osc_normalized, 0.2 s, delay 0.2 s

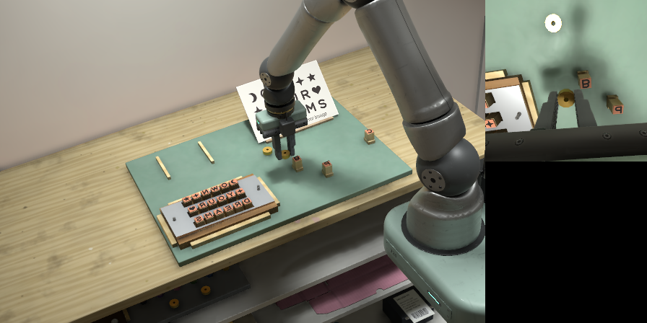R 203 -395 86, 0 0 -100, -100 5 0, 22. Base. Camera 726 836 1107, -25 -75 -61, -91 40 -12

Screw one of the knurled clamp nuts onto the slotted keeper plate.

[0.193, 0.083, -0.015, -0.002, 0.002, 0.117, 0.74, 0.000, 0.000, 0.000]
